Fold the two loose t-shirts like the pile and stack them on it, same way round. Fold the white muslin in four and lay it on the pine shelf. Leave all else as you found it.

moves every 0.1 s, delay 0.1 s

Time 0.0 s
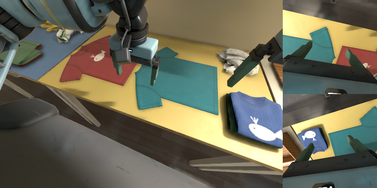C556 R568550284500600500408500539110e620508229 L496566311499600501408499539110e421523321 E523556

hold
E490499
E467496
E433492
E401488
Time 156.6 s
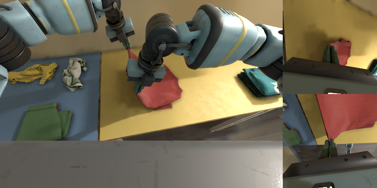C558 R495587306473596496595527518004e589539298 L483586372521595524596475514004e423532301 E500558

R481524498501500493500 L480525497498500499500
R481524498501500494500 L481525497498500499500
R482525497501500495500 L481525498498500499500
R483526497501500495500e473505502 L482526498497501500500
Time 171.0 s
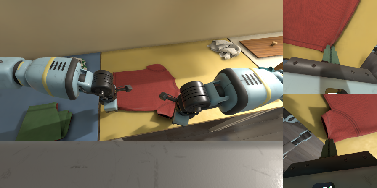C558 R539621291499600504530497595002e615549284 L468627306500600502514502401003e398545291 E500558

R499489506499497500500 L499496501498500500500
R499488507499496500500 L499496502
R499488508499496499500 L500496502498500499500
R499488510499496499500 L500495502498500499500
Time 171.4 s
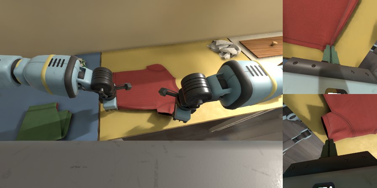C558 R539616294500600502524498597002e615545284 L468626307500600499514499401003e397544291 E500558

R498488512498495500500 L500495503498500500500
R497488514498494500500 L500495504498500500500
R497489516498493499500 L500496504497500500500
R497489518497493499500e492490506 L499496504497500499500
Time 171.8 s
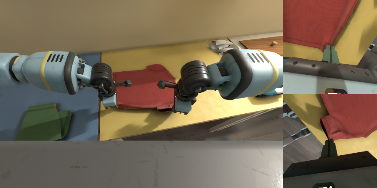C558 R538611299500600500517500599002e613543285 L467624308501600497514496401003e397544291 E500558

R497489519497493500500 L499496504497500499500
R497490521498492500500 L499496505497500500500
R497492523498492499500 L499496506496500500500
R496494525497492499500 L499496506496500499500
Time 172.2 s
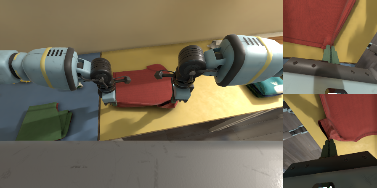C558 R536606309501600495504505600002e609539289 L467622311501600491514491401003e398543292 E500558

R495494526497491500500 L499497506496500499500
R496496526497491500500 L499498506496500499500e503496502
R496498527497491499500 L500498506496500500500e503496502
R496500527497490499500 L499498507497500500500
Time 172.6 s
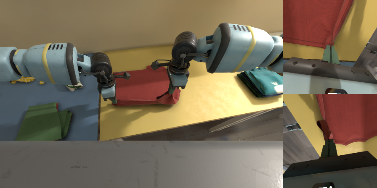C558 R535604320503600491491510599002e602539293 L467620313502599485514485402003e399542292 E500558

R495501527497490500500 L499499507497500499500
R496503527497491499500 L499500506496500499500
R496505526498492499500 L499501506496500500500
R496507524498492500500 L499501506496500500500
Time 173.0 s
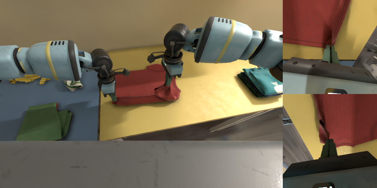C558 R533605331505599487479514597002e596540296 L466620316503598480514480403003e400543293 E500558

R497508524498491500500 L499501505497500499500
R497508522498492499500 L499502505497500499500
R497510520498493499500 L499503505497500500500
R497511518498493499500 L500503504497500500500
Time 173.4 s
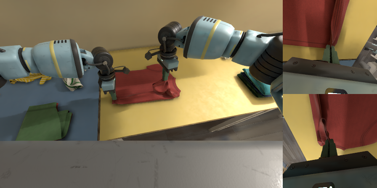C558 R531608341508598484467518593002e586542299 L466621318504597475514475404003e401544293 E500558

R498511517498493500500 L500503504497500500500
R498512515498494500500 L499503503497500500500
R498513512499494499500 L499503503498500499500
R498512510499495499500 L500503503498500499500
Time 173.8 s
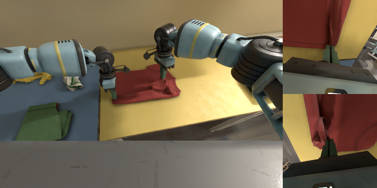C558 R530614348510598482457521588002e575547301 L466622320504595471514470406003e403546294 E500558

R498512509499496500500 L500504502
R499512507499496500500 L500504501499500500500
R500511506499496500500 L500504501498500500500
R499510505499497500500 L500503501
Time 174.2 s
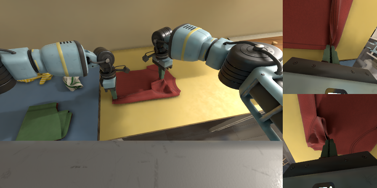C558 R530619351511597480453523585002e569549301 L466624320505595469514468406003e404547295 E500558

R499510503499497500500 L500503501499500500500
R499509502 L500503501499500500500
R500508502500498499500 L500503500
R500508501 L500502500
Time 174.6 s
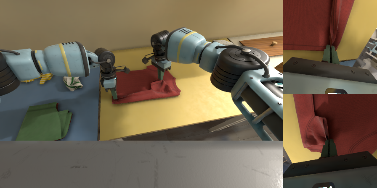C558 R529623353513597480449524583002e564553301 L466625321505594467513466407003e405549295 E500558

R500507501500499500500 L499502500
L499501500499500500500
R500501500
hold
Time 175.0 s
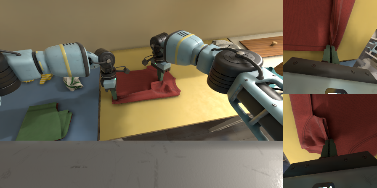C558 R529625353513597480448524582002e563554300 L465626321505594466514466407003e406549295 E500558

hold
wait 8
R500500500500499500512 L500500500500500500511
R500499500500500500520 L500499500501500500519
R499499501502501501500 L500499501503500500500
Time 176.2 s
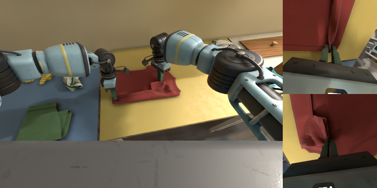C558 R529625353513597480448524582019e563554300 L465626321505594467513466407022e405549295 E500558

R499500502504501502507 L500500502506500501504
R498502503506501503500 L500502504508500501500
R496503505508502505500 L500503506510500501500
R496503507510503505500 L499503508512500502500
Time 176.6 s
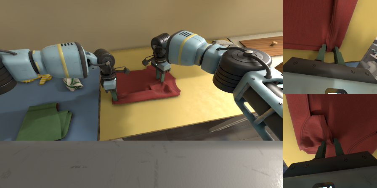C558 R529625354509599486449516584026e567553301 L465626322504597475514475404026e404548294 E500558

R495501509510503505500 L498501510514500502500
R494500510510502505500 L498500512513500502500
R493500510509502505500 L498499513511500502500
R493498510506501503500 L499498512508500501500
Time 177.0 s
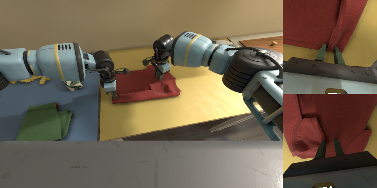C558 R526626358501600501451500587026e574553300 L465627327501600494514494401026e402545294 E500558

R494494510503501501500 L498494511
R494486509 L498486510501500500500
R495478508 L498477509e499485500
R497470505 L499470506
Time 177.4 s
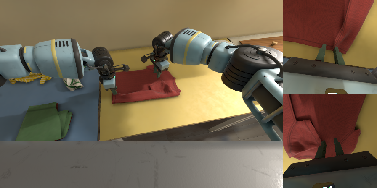C558 R523620362500600505453495588026e572550301 L464621332500600500514500401026e402541294 E500558

R498469503 L500469503
R500480501 L500480501
R500493500
hold
